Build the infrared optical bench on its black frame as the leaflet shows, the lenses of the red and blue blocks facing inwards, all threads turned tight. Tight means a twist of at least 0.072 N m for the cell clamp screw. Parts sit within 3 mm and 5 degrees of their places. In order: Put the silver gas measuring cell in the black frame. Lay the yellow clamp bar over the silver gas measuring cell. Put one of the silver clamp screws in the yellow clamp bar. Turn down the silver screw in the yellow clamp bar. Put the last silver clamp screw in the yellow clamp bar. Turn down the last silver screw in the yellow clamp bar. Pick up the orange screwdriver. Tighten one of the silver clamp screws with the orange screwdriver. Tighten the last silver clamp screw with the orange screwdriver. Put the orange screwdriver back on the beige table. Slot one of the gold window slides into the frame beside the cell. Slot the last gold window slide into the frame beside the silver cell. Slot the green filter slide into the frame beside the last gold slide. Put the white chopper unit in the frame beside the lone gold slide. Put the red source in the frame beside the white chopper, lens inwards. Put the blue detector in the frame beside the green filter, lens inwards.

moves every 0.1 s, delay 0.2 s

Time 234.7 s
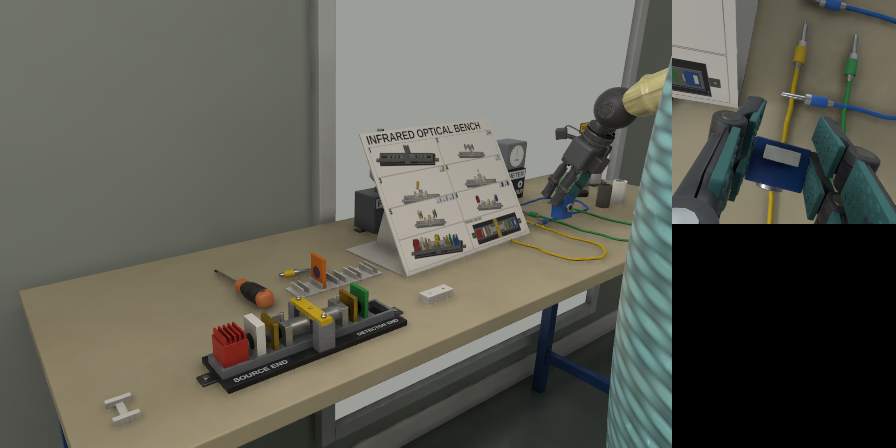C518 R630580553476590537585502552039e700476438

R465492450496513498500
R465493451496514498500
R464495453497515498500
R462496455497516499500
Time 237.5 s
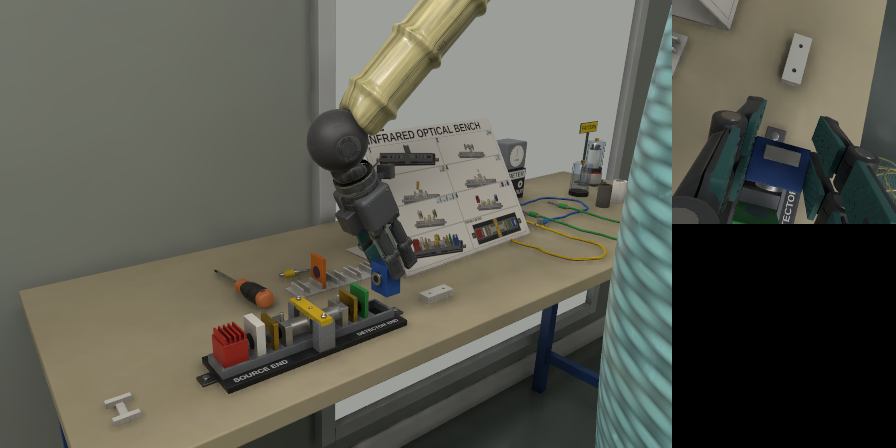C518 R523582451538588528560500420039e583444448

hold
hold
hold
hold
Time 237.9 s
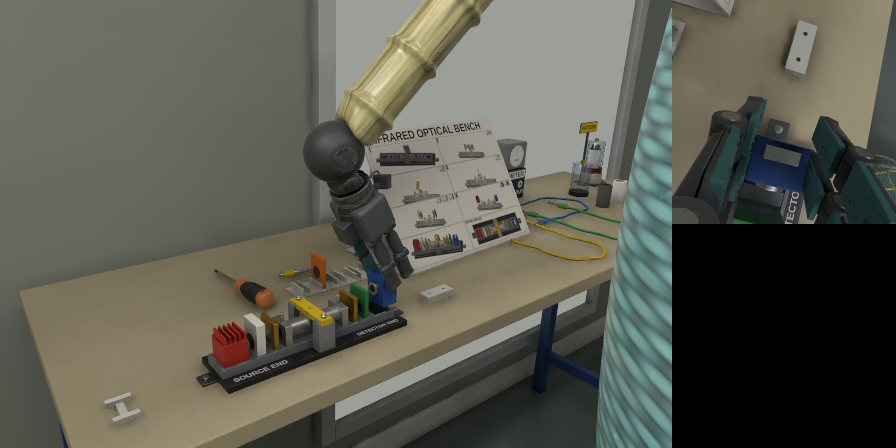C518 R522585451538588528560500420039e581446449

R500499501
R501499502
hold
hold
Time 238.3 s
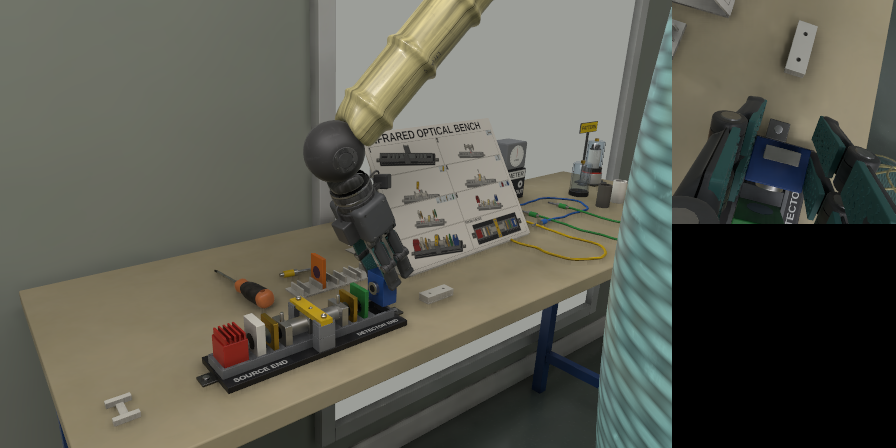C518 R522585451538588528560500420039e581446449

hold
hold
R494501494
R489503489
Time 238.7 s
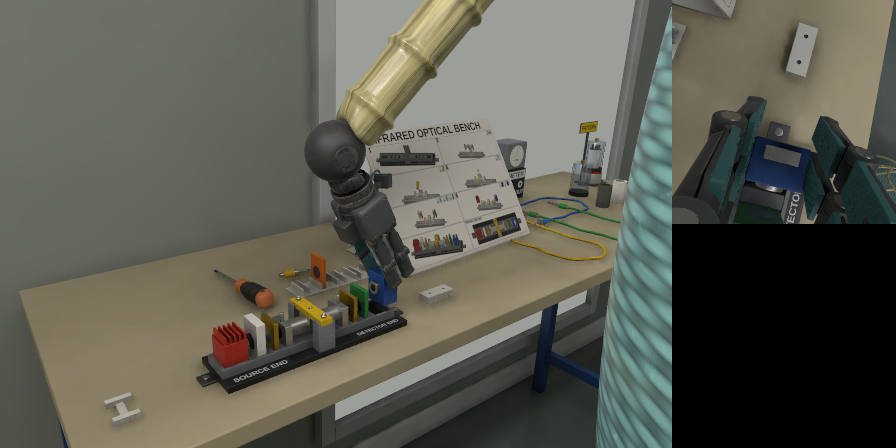C518 R522585451538588528560500420039e582446449

R492504492501500500500
R497504497
R500504500
R501504501
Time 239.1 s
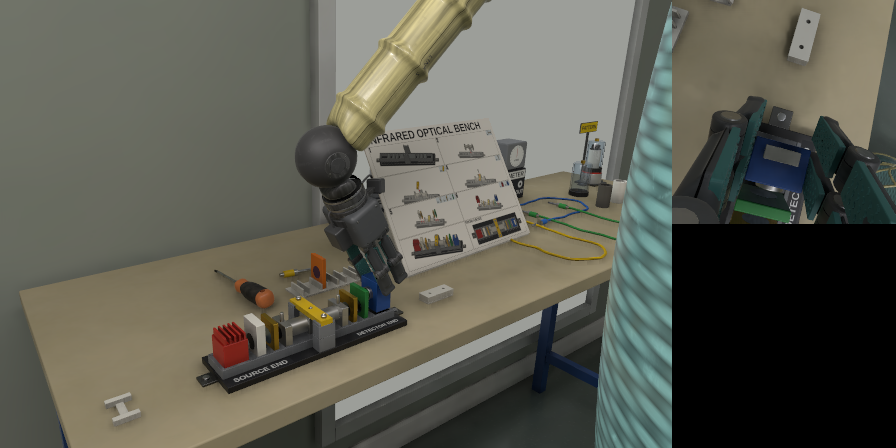C518 R519587448538588528560500420039e578447448

R500506500
R500507499500500500500
R500507499
R500506499
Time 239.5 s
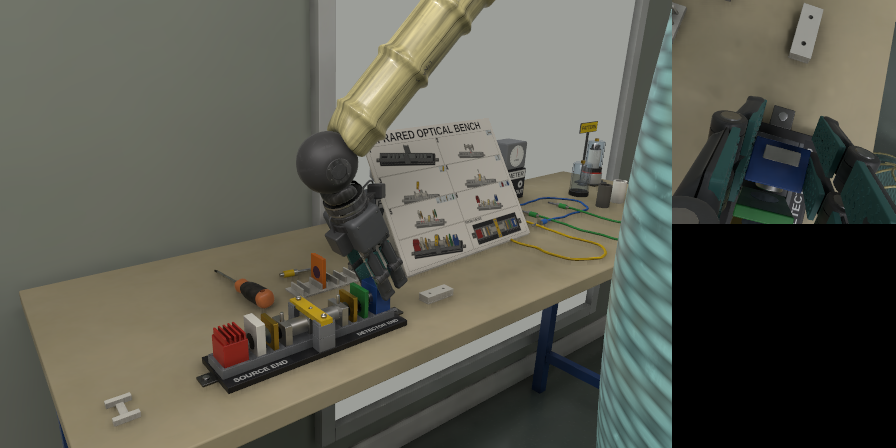C518 R520589449537588528560501420039e577448448

hold
hold
R500502499500500500515
hold
hold
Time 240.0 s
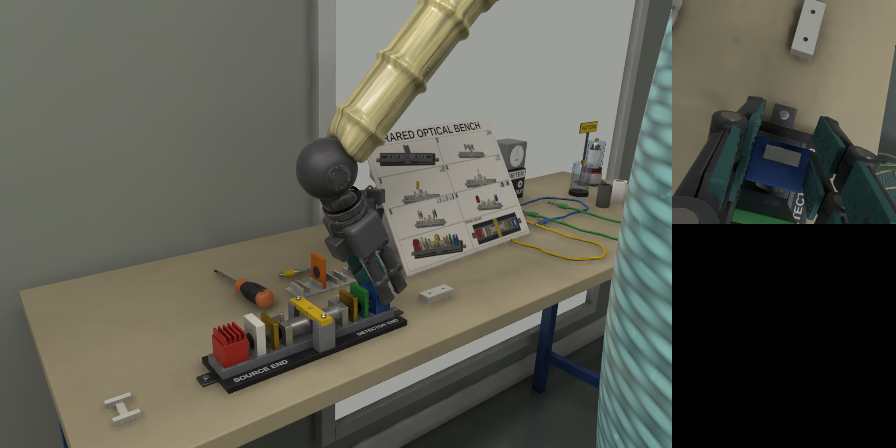C518 R519591449537588528560501420039e576450449

hold
R500496500
R500484500
R500471500
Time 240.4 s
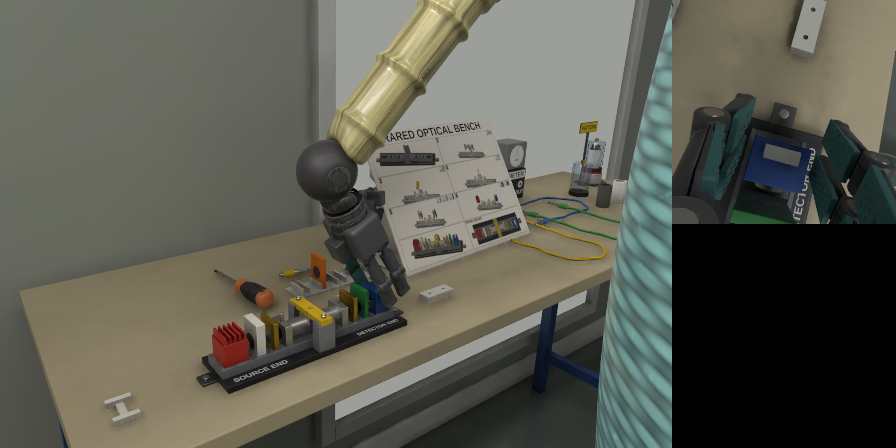C518 R520591448537588528560501420054e576450449

R503461499
R508455500
R516456500
R524460501e538474495
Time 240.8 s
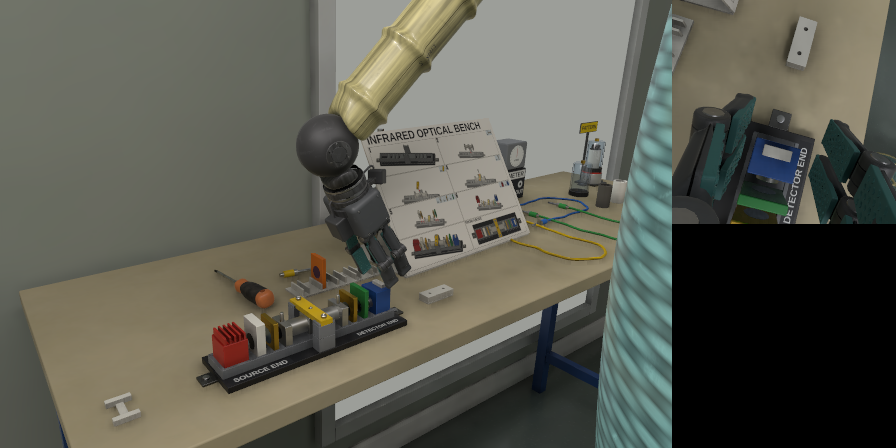C518 R520580448537588529560501420054e581442447

R532466501
R536474501
R530489500
R520503500
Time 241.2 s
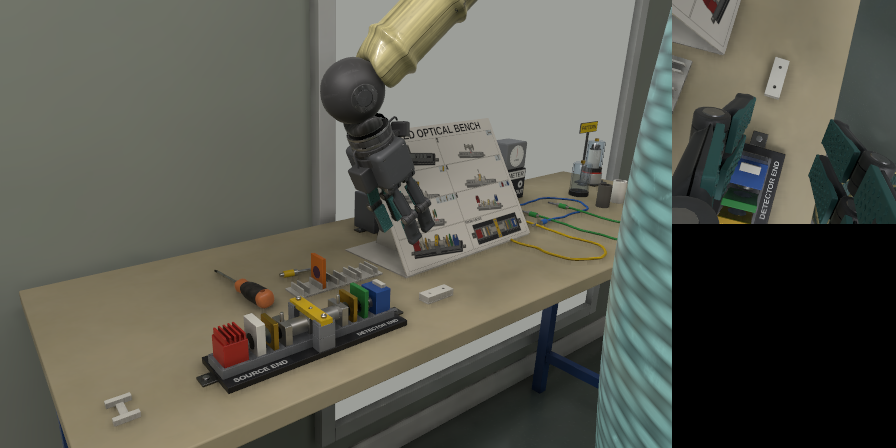C518 R530563449537588529560501420054e597430444

R509507500
R502503501
hold
hold
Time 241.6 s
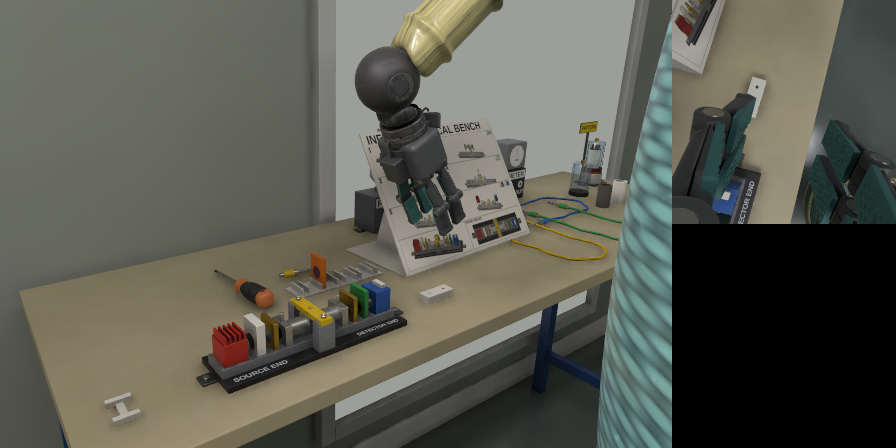C518 R540561449537588528560501420054e605428444

hold
R499501500
R498501500
R498501499
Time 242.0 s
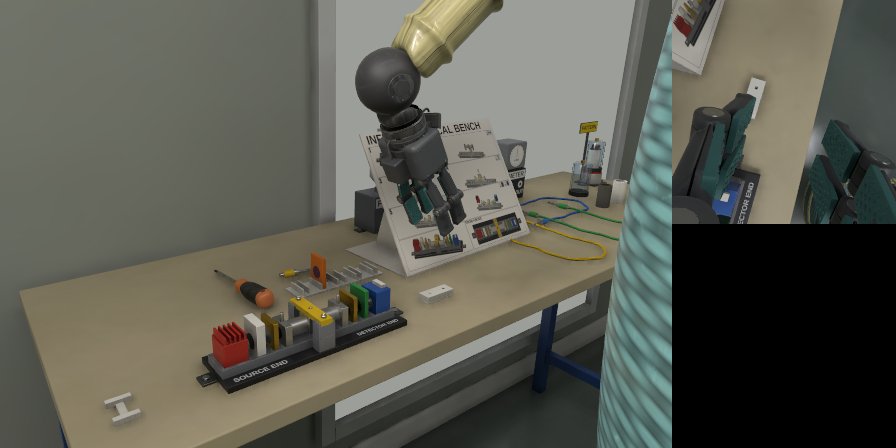C518 R540561449537588528560501420054e605428444

hold
hold
hold
hold
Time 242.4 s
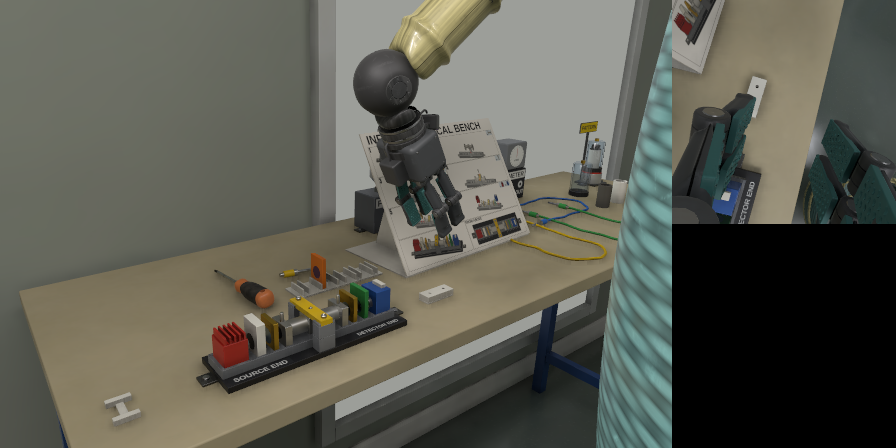C518 R539562449537588528560501420054e604428444

hold
hold
hold
hold
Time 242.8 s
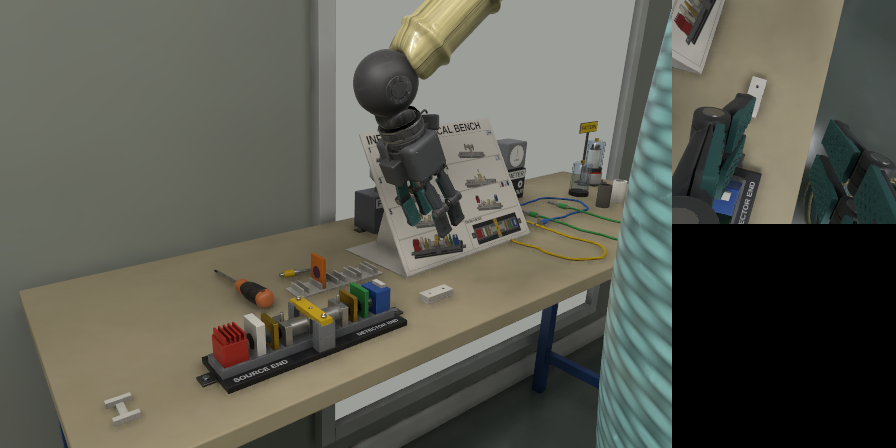C518 R539562449537588528560501420054e604428444

hold
hold
hold
hold
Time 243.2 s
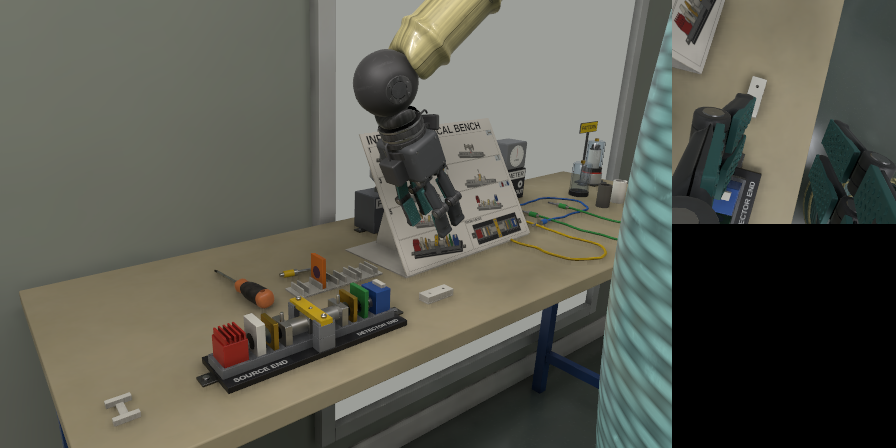C518 R539562449537588528560501420054e604428444

done
